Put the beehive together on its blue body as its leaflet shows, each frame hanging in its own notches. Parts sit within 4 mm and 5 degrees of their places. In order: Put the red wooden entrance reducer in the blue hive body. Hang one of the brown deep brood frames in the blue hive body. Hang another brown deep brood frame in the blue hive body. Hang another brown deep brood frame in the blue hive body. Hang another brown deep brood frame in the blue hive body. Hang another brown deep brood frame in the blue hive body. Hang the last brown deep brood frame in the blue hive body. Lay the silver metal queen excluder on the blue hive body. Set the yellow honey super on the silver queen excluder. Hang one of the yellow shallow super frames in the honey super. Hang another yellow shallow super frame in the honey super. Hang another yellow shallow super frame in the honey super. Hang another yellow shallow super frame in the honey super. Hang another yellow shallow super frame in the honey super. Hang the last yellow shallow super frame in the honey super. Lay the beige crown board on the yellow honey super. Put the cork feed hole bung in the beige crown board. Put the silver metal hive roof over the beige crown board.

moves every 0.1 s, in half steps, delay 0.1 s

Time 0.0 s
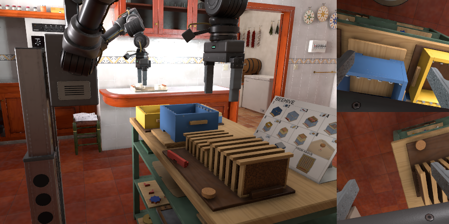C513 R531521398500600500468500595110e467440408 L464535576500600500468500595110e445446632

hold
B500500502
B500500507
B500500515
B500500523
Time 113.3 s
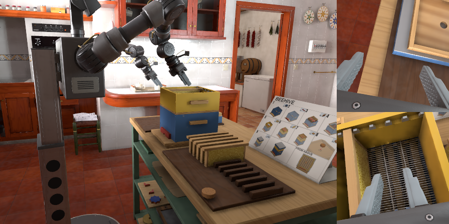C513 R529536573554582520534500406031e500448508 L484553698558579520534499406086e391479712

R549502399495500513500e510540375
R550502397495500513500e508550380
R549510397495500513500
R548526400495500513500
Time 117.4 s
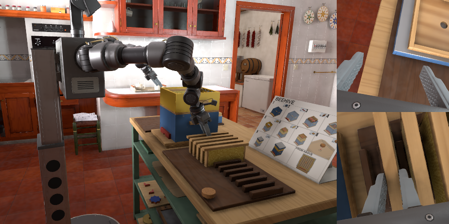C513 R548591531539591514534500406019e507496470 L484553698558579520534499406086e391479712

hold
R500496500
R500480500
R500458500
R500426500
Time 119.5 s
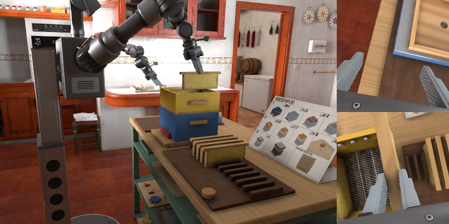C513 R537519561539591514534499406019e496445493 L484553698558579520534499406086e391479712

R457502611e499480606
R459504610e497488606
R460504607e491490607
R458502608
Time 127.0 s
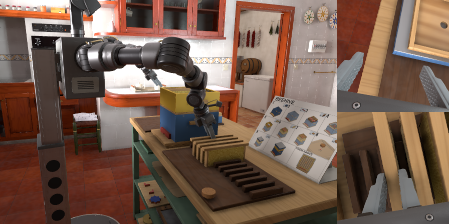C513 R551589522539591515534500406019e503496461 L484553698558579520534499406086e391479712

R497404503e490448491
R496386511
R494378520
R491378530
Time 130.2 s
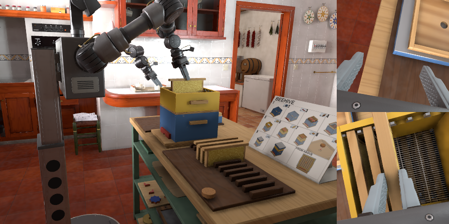C513 R526532591540591514534500406019e498448524 L484553698558579520534498406086e391479712

R500554500
R499542498
R499532498
R499526498500500500514
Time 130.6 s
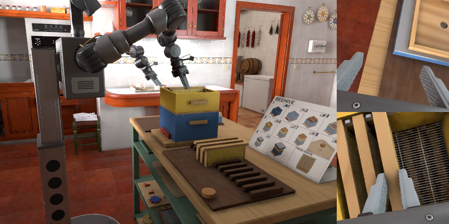C513 R526544591540591514534500406019e502455526 L484553698558579520534498406086e391479712

R500516500500500500506
hold
hold
hold
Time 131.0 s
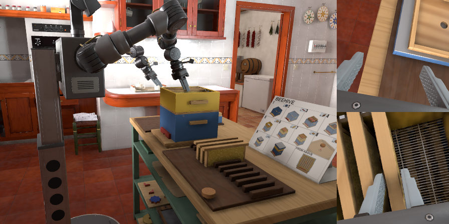C513 R526546591540591514534500406025e503456527 L484553698558579520534498406086e391479712

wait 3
R500482500
R502462495500500500506
R510450469
R522454440
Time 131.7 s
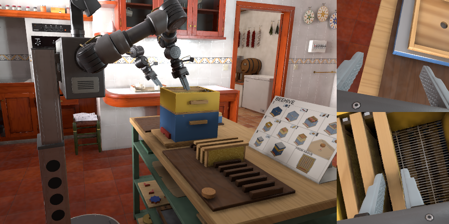C513 R526543591540591514534500406025e502454526 L484553698558579520534498406086e391479712

R533470411e501484408
R540488397e503496398
R544500391e504508391
R543502394e501516393
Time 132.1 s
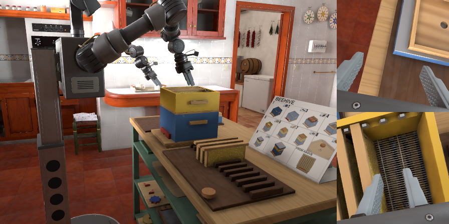C513 R532536576540591514534500406031e502451510 L483553698558579520534498406086e391479712

R542500392
R540504393
R539512395
R537528396e496554403
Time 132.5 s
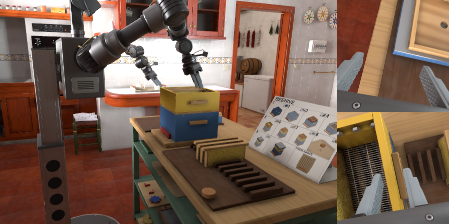C513 R540537555540591514534500406031e502455488 L484553698558579520534498406086e391479712

R536544403e498564411
R533562411e497570420
R527576422e499578433
R524586430
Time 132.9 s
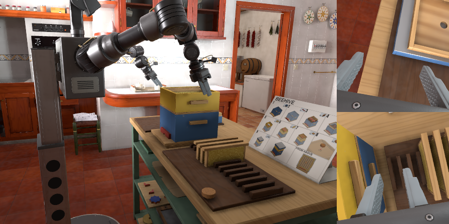C513 R547544536540591514534500406031e501467470 L484553698558579520534499406086e391479712

R522592436
R521592438
R519594439e489574455
R518592442
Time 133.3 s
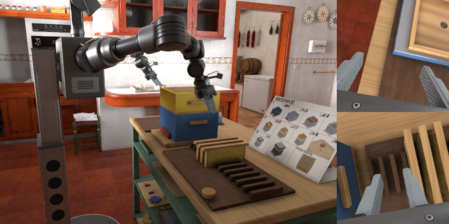C513 R552564521540591514534500406031e500484458 L484553698558579520534498406086e391479712

R514588452
R510576469
R504558485
R502540495
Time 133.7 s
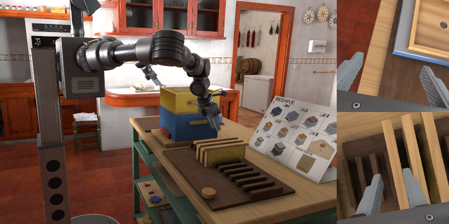C513 R554579513540591514534500406031e499492455 L484553698558579520534499406086e391479712

R500518500
hold
hold
hold
R498500501
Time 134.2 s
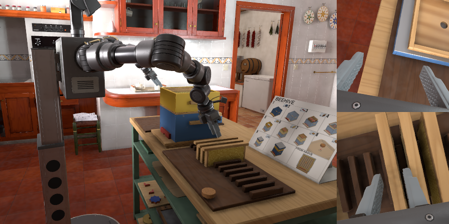C513 R555585513540591514534500406031e499495455 L484553698558579520534499406086e391479712

R498508501
R498522501
R500532500
R500532500500498500500
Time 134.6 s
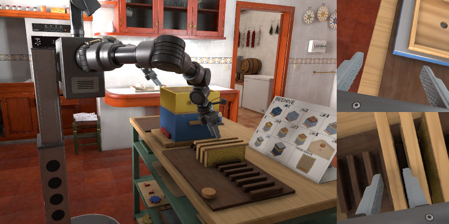C513 R555588513540591514534500406031e499497455 L484553698558579520534498406086e391479712

R500524500
hold
hold
hold
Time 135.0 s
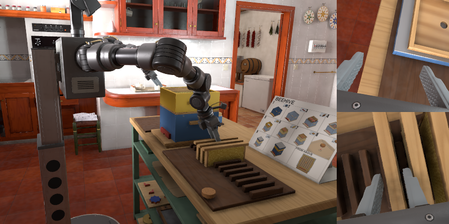C513 R555591513540591514534500406031e500498456 L484553698558579520534499406086e391479712

R499500498500500500469
hold
hold
R500500500
hold
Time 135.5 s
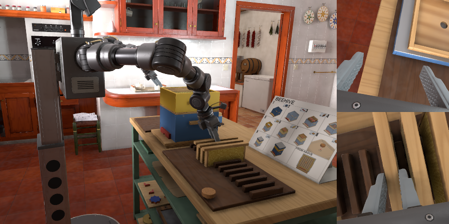C513 R555591513540591514535500406019e500498456 L484553698558579520534499406086e391479712

hold
R500488500
R500470500
R499440503
R498408505
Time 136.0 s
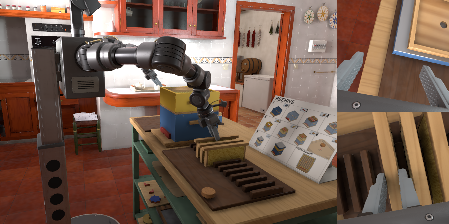C513 R555588513540591514534500406019e499497455 L484553698558579520534499406086e391479712

R495388513
R492384526
R488386538e504442520
R484390549
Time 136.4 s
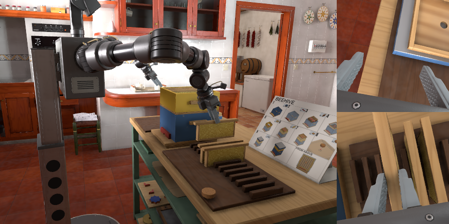C513 R553567516540590515534500406019e497490454 L483553698558579520534499406086e391479712

R482390554
R483392556
R481390556e505426546
R481390556e498410549
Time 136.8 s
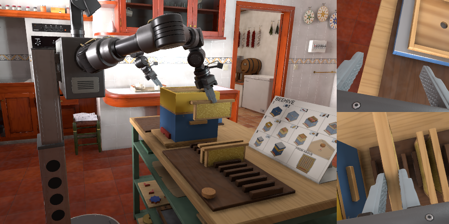C513 R550546526540591514534500406019e499478460 L484553698558579520534499406086e391479712

R481394556e489402553
R479398562e486406557
R473412573e483410566
R467434589e491424578
